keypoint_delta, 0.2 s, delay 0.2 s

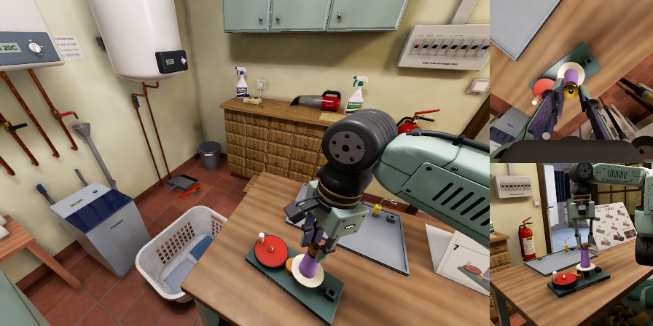R 147 356 216, 0 100 0, 25 0 -97, 25. Base. Camera 1354, 0 57 82, 100 0 0

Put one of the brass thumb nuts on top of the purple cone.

R500500500531500492468500508 B500500500
